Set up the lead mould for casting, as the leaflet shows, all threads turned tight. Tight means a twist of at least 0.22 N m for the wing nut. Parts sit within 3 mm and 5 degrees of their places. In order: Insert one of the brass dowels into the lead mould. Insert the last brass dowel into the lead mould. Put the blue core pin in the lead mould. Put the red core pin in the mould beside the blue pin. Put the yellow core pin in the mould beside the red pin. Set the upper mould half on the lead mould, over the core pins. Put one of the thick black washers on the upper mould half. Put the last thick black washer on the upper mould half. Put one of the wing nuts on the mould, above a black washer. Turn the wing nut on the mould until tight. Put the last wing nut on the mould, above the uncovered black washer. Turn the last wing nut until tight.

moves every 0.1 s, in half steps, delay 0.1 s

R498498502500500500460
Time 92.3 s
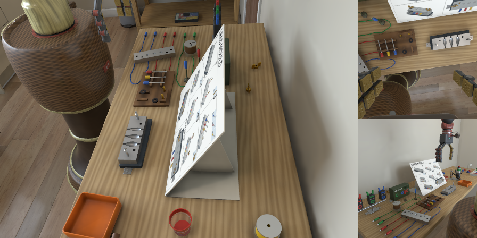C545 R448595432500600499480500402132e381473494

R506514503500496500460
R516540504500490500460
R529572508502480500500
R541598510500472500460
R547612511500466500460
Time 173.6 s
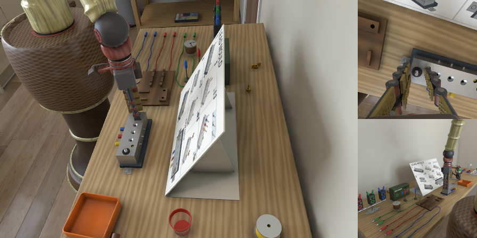C545 R452652409500600500523500403028e408502458

R506432515
R515418535
R533424563500496500500
R547448592502494500500
R559472606502494500500
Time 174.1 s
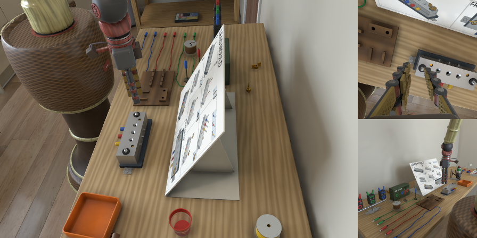C545 R455638415500600500524499403028e404493467

R563486606500494500500
R570496603500494500500
R574496600502494500500
R583498593502494500500
R591498584502494498500
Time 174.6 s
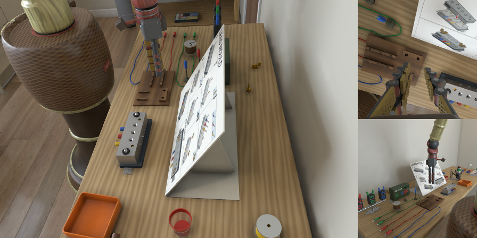C545 R474634443499600499529500404028e412491482

R598498575502494498500
R603498570502494498500
R610498561500494498500
R614498553500494498500
R615500545500494498500
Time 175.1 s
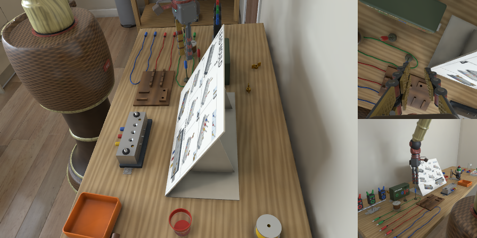C545 R500634461499600499534500406028e427497489

R618498539502492498500
R619498532502492498500
R621498528500494498500
R622504526500494498500
R620510526501492496500
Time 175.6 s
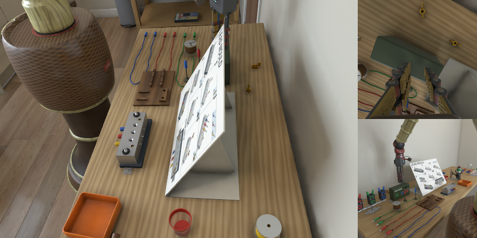C545 R531634470499600500540500408028e445512492

R614528523501494496500
R602548521500496498500
R575570515500496498500
R547580509
R520568501
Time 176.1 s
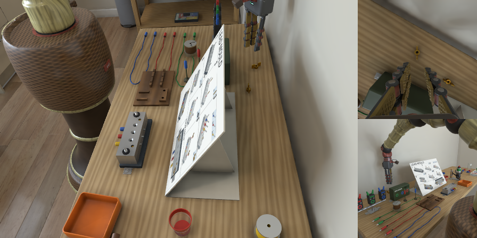C545 R555643476498600500544501410028e460532493

R506546499
R498522498
hold
hold
hold
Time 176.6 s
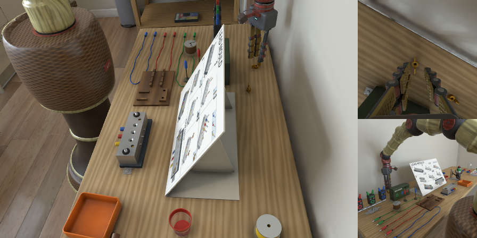C545 R558655477500600500544500410028e463540493

hold
hold
R495496495
hold
hold
hold
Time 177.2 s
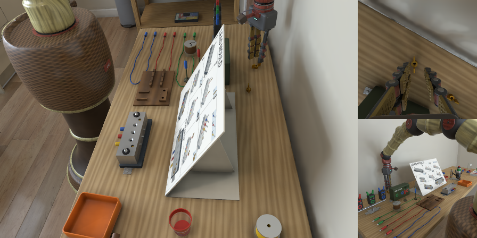C545 R558655476500600500544500410028e463540493

R497514506500504500500
R500530512500506500500
R498538512500506500500
R501530506
R498524502
R496522499500500500479
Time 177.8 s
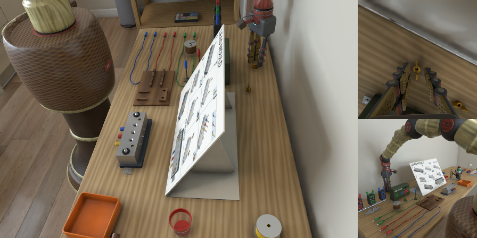C545 R559662478500600500541500409028e465546494

R496514499
hold
R496498499
hold
hold
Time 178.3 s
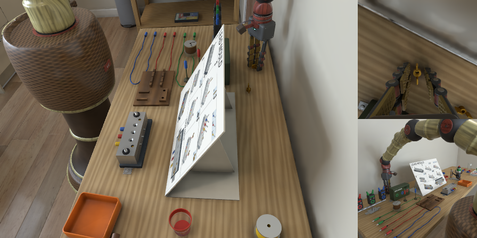C545 R558665478500600500541500409027e466547494

hold
hold
hold
hold
hold
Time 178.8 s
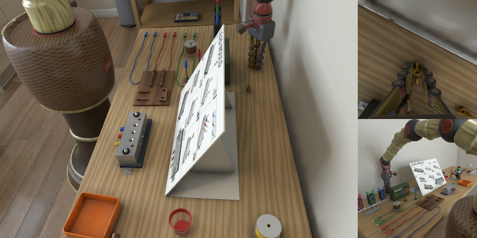C545 R558665478500600500541500409014e466547494

hold
hold
hold
R498482500
R496462499
R492428499
